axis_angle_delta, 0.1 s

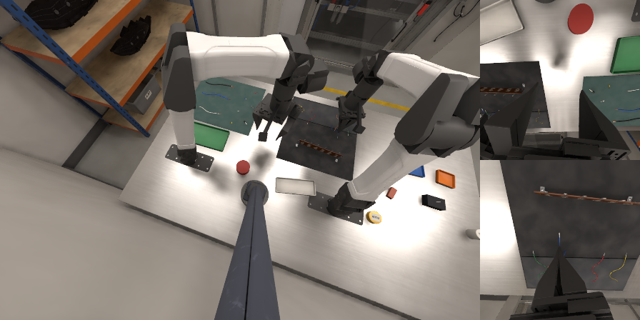R 346 -243 66, -9 -2 -100, -21 98 0, 0. L 197 25 136, 1 -1 -100, 25 97 -1, 75. Camera -107 18 617, 34 12 -93, 33 -94 0

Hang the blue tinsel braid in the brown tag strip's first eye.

right position: -2.5 -1.8 -0.2; rotation: -0.10 0.37 -0.92 3.3
left rotation: -0.87 -0.48 0.07 0.1
